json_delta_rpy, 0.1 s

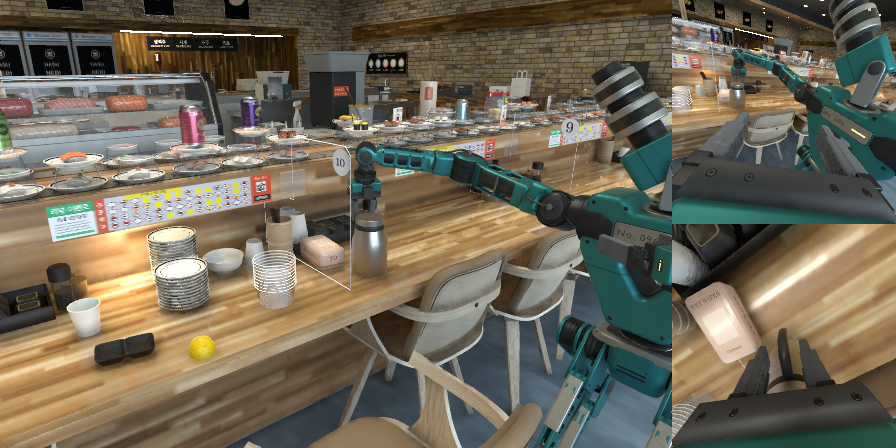R 248 -753 877, -5 -13 -99, -93 37 0, 42. L 341 54 1050, -50 -86 -9, -86 51 -2, 94. Camera 1142 335 1325, -56 -77 -32, -81 59 -1

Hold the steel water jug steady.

{"right": {"position": {"x": -0.3, "y": -0.8, "z": -5.8}}}
